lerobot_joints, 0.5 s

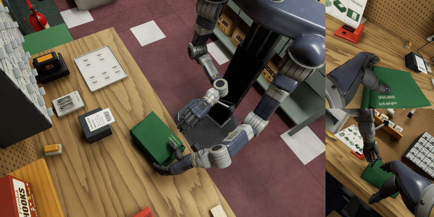R joints -14 -1 -49 100 -74 -62 74, 425 57 948, 67 3 -74, 74 4 67, 96, tips 15 -12 123, 21 106 124, 4 106 125, -13 107 122, -28 103 103. L joints 13 30 -13 80 44 -68 39, 604 75 979, 2 -86 -52, -94 -19 27, 90, tips 18 6 124, 21 -99 125, 3 -100 125, -12 -100 121, -28 -99 105. Torso joints 640. Base. Camera 826 245 1899, -35 -32 -88, -73 68 5
{"right_j1.pos": -13.7, "right_j2.pos": -1.4, "right_j3.pos": -48.6, "right_j4.pos": 99.6, "right_j5.pos": -73.9, "right_j6.pos": -62.0, "right_j7.pos": 74.0, "right_grip.pos": 100, "right_thumb_x.pos": 15.4, "right_thumb_y.pos": -11.9, "right_thumb_z.pos": 123.1, "right_index_x.pos": 21.2, "right_index_y.pos": 106.3, "right_index_z.pos": 124.0, "right_middle_x.pos": 4.2, "right_middle_y.pos": 106.2, "right_middle_z.pos": 124.6, "right_ring_x.pos": -12.6, "right_ring_y.pos": 106.9, "right_ring_z.pos": 121.6, "right_little_x.pos": -27.6, "right_little_y.pos": 102.9, "right_little_z.pos": 103.1, "left_j1.pos": 13.1, "left_j2.pos": 29.9, "left_j3.pos": -13.5, "left_j4.pos": 79.7, "left_j5.pos": 44.4, "left_j6.pos": -67.9, "left_j7.pos": 38.9, "left_grip.pos": 94, "left_thumb_x.pos": 17.7, "left_thumb_y.pos": 5.6, "left_thumb_z.pos": 124.1, "left_index_x.pos": 21.1, "left_index_y.pos": -99.2, "left_index_z.pos": 125.1, "left_middle_x.pos": 3.5, "left_middle_y.pos": -99.6, "left_middle_z.pos": 125.1, "left_ring_x.pos": -12.4, "left_ring_y.pos": -99.6, "left_ring_z.pos": 121.2, "left_little_x.pos": -27.7, "left_little_y.pos": -99.3, "left_little_z.pos": 105.0, "t1.pos": 640.1, "forward.pos": 0.0, "left.pos": 0.0, "turn_left.pos": 0.0}

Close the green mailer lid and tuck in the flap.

{"right_j1.pos": -8.0, "right_j2.pos": -14.4, "right_j3.pos": -45.6, "right_j4.pos": 118.6, "right_j5.pos": -67.1, "right_j6.pos": -57.8, "right_j7.pos": 55.6, "right_grip.pos": 100, "right_thumb_x.pos": 15.4, "right_thumb_y.pos": -12.0, "right_thumb_z.pos": 123.1, "right_index_x.pos": 21.3, "right_index_y.pos": 107.1, "right_index_z.pos": 123.6, "right_middle_x.pos": 4.2, "right_middle_y.pos": 107.0, "right_middle_z.pos": 125.4, "right_ring_x.pos": -12.7, "right_ring_y.pos": 107.6, "right_ring_z.pos": 121.2, "right_little_x.pos": -27.6, "right_little_y.pos": 103.5, "right_little_z.pos": 102.7, "left_j1.pos": 13.6, "left_j2.pos": 23.8, "left_j3.pos": -12.9, "left_j4.pos": 82.5, "left_j5.pos": 47.4, "left_j6.pos": -59.5, "left_j7.pos": 29.5, "left_grip.pos": 94, "left_thumb_x.pos": 11.3, "left_thumb_y.pos": 6.4, "left_thumb_z.pos": 124.2, "left_index_x.pos": 21.4, "left_index_y.pos": -98.9, "left_index_z.pos": 124.9, "left_middle_x.pos": 3.5, "left_middle_y.pos": -99.7, "left_middle_z.pos": 125.1, "left_ring_x.pos": -12.5, "left_ring_y.pos": -99.7, "left_ring_z.pos": 121.1, "left_little_x.pos": -28.1, "left_little_y.pos": -99.7, "left_little_z.pos": 104.9, "t1.pos": 640.5, "forward.pos": 0.0, "left.pos": 0.0, "turn_left.pos": 0.0}
